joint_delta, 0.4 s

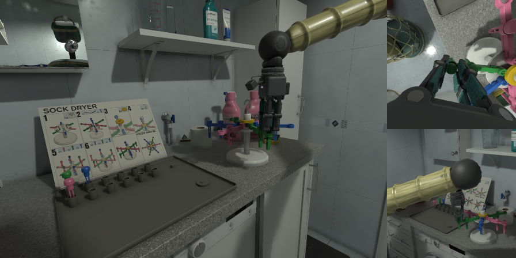R joints 139 63 34 124 100 69 3, 595 -356 177, 3 1 -100, 72 -70 1, 21. Torso joints 754. Base. Camera 326 224 307, 71 -66 -22, -69 -72 -5

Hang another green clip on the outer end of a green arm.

R496500498501495495502479 B500500500
